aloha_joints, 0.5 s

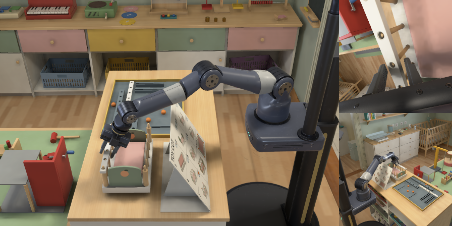R joints -22 76 23 -12 57 119, 786 251 133, 45 -1 -89, -89 4 -45, 37. Torso joints 589. Base. Camera 518 1478 1196, 1 -81 -58, -100 1 -2
[-0.384, 1.320, 0.403, -0.215, 0.991, 2.073, 0.34, 0.589, 0.000, 0.000, 0.000]

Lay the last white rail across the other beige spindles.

[-0.385, 1.230, 0.459, -0.208, 1.029, 2.064, 0.34, 0.589, 0.000, 0.000, 0.000]
